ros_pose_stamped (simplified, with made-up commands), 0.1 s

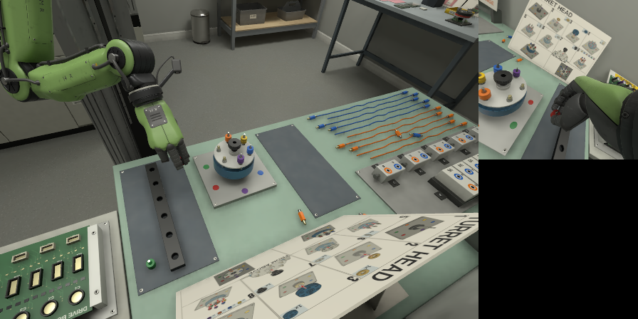R 402 -283 960, 7 8 -99, 79 -62 0, 8, tips 15 35 124, 24 58 125, 6 57 126, -10 42 57. Base. Camera 665 -560 1365, -26 62 -74, 90 43 5
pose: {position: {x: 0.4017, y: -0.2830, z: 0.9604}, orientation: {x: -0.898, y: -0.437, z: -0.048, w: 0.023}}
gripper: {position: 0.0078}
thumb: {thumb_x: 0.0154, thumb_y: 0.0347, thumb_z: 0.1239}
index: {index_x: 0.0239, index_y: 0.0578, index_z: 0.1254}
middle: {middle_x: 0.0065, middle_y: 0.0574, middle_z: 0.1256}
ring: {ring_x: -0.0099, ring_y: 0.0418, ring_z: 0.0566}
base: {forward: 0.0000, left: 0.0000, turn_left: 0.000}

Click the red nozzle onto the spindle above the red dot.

pose: {position: {x: 0.4443, y: -0.2517, z: 0.9736}, orientation: {x: -0.867, y: -0.496, z: -0.046, w: 0.026}}
gripper: {position: 0.0000}
thumb: {thumb_x: 0.0172, thumb_y: 0.0543, thumb_z: 0.1166}
index: {index_x: 0.0216, index_y: 0.0477, index_z: 0.1217}
middle: {middle_x: 0.0057, middle_y: 0.0468, middle_z: 0.1207}
